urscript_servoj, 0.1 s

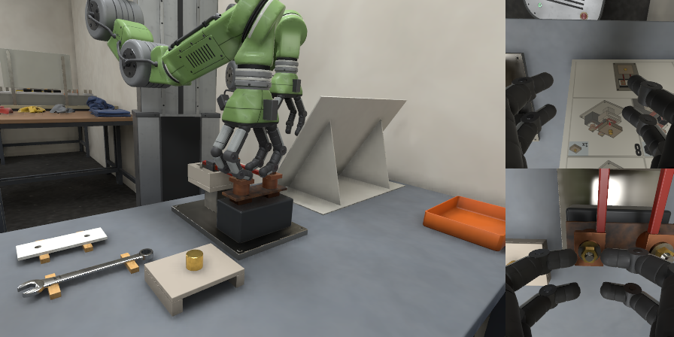R joints -23 1 40 68 126 140 44, 489 -26 123, 0 0 -100, -26 97 0, 19, tips 19 -18 130, 18 17 130, -18 18 130, -18 -17 131. L joints -2 -54 48 123 110 160 33, 250 190 168, 0 -1 -100, -20 98 0, 72, tips 18 44 146, 18 -44 147, -18 -44 147, -18 44 147. Torso joints 816. Base. Camera 948 -262 271, -86 45 -25, 46 89 5
servoj([-0.3970, 0.0260, 0.6934, 1.1782, 2.2055, 2.4387, 0.7681]) # right
rq_move(216) # right
set_thumb([0.019, -0.018, 0.130]) # right
set_index([0.018, 0.017, 0.130]) # right
set_middle([-0.018, 0.018, 0.130]) # right
set_ring([-0.018, -0.017, 0.131]) # right
servoj([-0.0379, -0.9467, 0.8348, 2.1540, 1.9139, 2.7941, 0.5791]) # left
rq_move(109) # left
set_thumb([0.018, 0.044, 0.146]) # left
set_index([0.018, -0.044, 0.147]) # left
set_middle([-0.018, -0.044, 0.147]) # left
set_ring([-0.018, 0.044, 0.147]) # left
set_torso([0.816])
set_base([0.000, 0.000, 0.0000])

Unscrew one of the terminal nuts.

servoj([-0.3799, 0.0486, 0.6193, 1.2529, 2.1690, 2.4817, 1.2183]) # right
rq_move(215) # right
set_index([0.018, 0.018, 0.130]) # right
set_ring([-0.018, -0.018, 0.131]) # right
rq_move(108) # left
set_thumb([0.018, 0.044, 0.147]) # left
set_index([0.018, -0.044, 0.146]) # left
set_middle([-0.018, -0.044, 0.146]) # left
set_ring([-0.018, 0.044, 0.146]) # left
set_base([0.000, 0.000, -0.0001])
